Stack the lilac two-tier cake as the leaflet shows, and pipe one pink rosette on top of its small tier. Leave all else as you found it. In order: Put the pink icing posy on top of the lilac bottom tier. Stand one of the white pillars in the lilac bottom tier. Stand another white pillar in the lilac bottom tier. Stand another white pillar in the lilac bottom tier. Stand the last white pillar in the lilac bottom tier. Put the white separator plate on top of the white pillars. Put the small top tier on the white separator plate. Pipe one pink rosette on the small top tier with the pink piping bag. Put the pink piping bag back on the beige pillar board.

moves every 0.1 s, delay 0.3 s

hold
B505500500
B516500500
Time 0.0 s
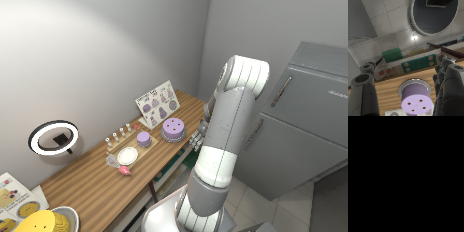C545 R551696387500600500413500450152t500408676i530590678m500590678r470590678e543547329

B526500500
B526500500
B515500500
hold
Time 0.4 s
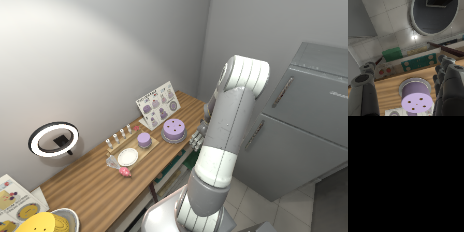C545 R551696387500600500413500450152t500408676i530590678m500590678r470590678e543547329

hold
hold
hold
hold
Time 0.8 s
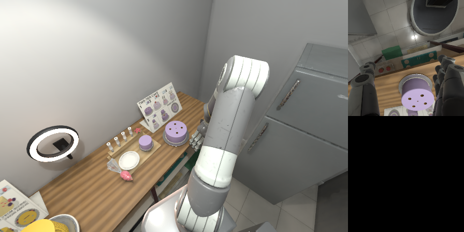C545 R551696387500600500413500450152t500408676i530590678m500590678r470590678e543547330

hold
hold
hold
hold
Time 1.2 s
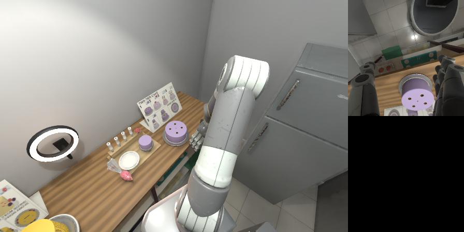C545 R551696387500600500413500450152t500408676i530590678m500590678r470590678e543547329

Ri500504498r500504498
Ri500515493r500515493
Ri500524487r500524487
Ri500527483r500527483
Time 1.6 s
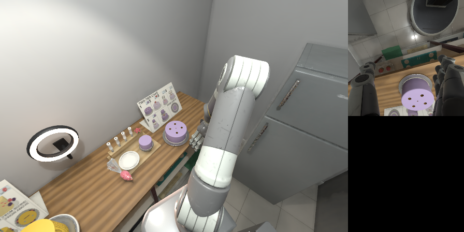C545 R551696387500600500413500450152t500408676i530591678m500590678r470591678e543547329

Ri500521485r500521485
hold
hold
Ri500501499r500501499
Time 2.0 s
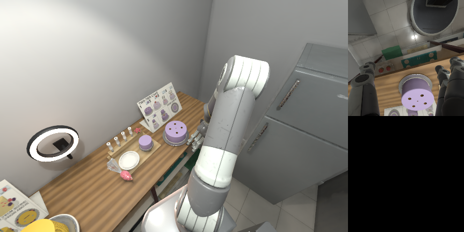C545 R551696387500600500413500450152t500407676i530620661m500590678r470620661e543547329

Rt500503500m500498500
R493500502500503500500t500511500m500489500
R483499504500507500500t500512500m500488500
R472498507500511500500t500510499m500490499
R463498508500515500500t500508499m500490499
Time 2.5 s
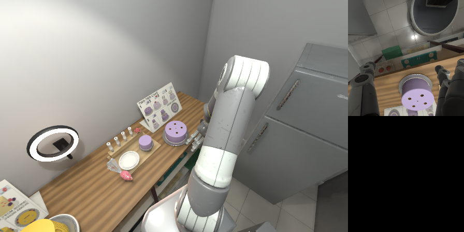C545 R550696387500600500413500451152t500409676i530624657m500588678r470624657e543547329

R459498510500518500500t500507500m500489500
R457498510500518500500t500507500m500488500
R457498510500518500500t500507500m500488500
R457498510500518500500t500507500m500488500
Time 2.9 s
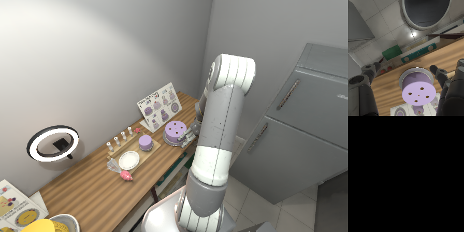C545 R534695391500600500404500473124t500424676i530625657m500571678r470625657e533546332

R457498511500517500500t500508500m500488500
R456498511500517500500t500508499m500488500
R457498510500518500500t500509500m500488500
R457498510500518500500t500509500m500488500
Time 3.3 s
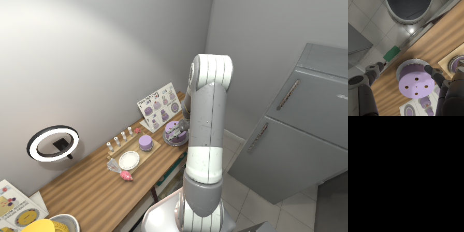C545 R515694395500600500400500501101t500432676i530625657m500556678r470625657e520547335

R457497510500518500500t500510500m500495500
R456498510500518500500t500510500m500495500
R457498511500517500500t500510500
R457498512501517501500t500511500m500497500
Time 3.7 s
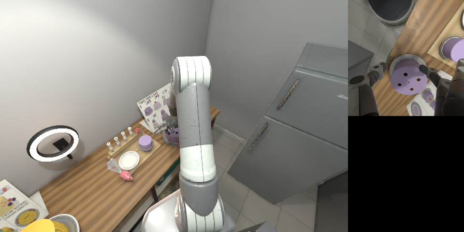C545 R496693400500600500404500529078t500441676i530625657m500543678r470625657e507549337

R458498512501518501500t500506500m500499500
R458498514500517500500t500504499i500498501m500491498r500498501
R455499517500515500500t500502500i500500499m500499500r500500499
R452499519501512500500t500505500i500501499r500501499
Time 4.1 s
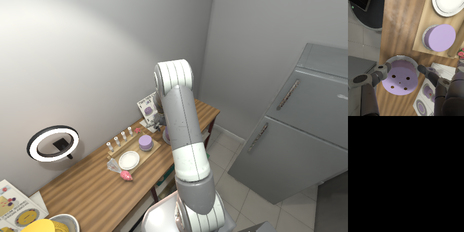C545 R476692405500600500416500555064t500453676i530625657m500540678r470625657e495553338

R452498521501511500500t500506499i500500501m500495499r500500501
R451498523500511501500t500502500i500501500m500502500r500501500
R452499524500511501500t500502500
R453499524501511500500
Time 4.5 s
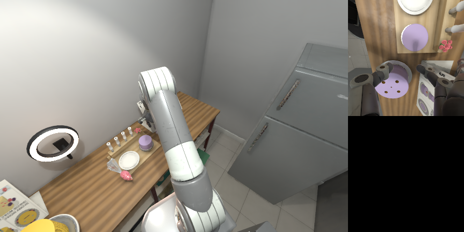C545 R458692412501600500428501570059t500456676i530625657m500538678r470625657e486559340

R455499523501510500500
R457499522501510501500
R466500518501508501500
R477500512501505501500
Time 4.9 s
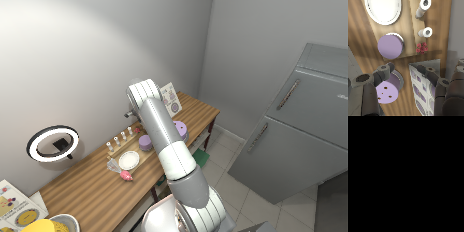C545 R434691424501600499443501582057t500458676i530625657m500539678r470625657e472577345

R488499506
R497499502501501500500
hold
hold
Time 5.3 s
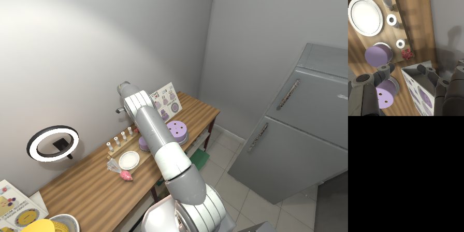C545 R423691430500600500451500587057t500459676i530625657m500539678r470625657e467588348

R500509501
R500519501
R501530501
R501537501
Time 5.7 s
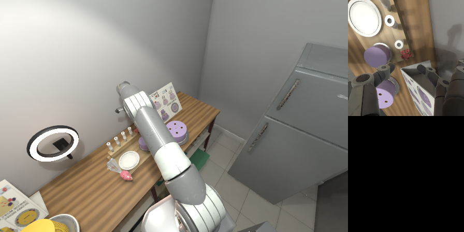C545 R423692430500600500451500587057t500459676i530625657m500539678r470625657e466588348

R501538500
R500534501
R500526501
R500520500
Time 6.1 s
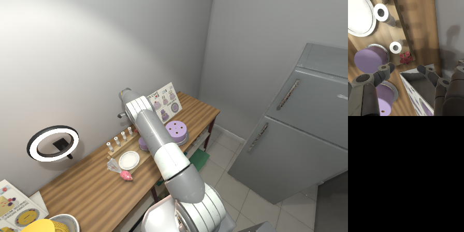C545 R423708430501600500451501587057t500459676i530625657m500539678r470625657e465597351

R500515500
R500513500
R500508499
hold
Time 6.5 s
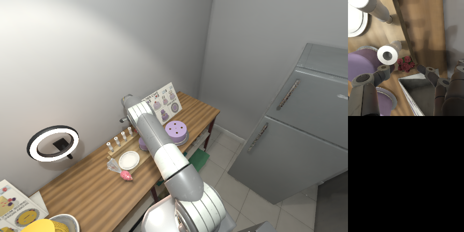C545 R423717431501600500451500587057t500459676i530625657m500539678r470625657e465604353

R499499500
Rt500504500m500496500
R500500500t500512500m500489500
Rm500488500
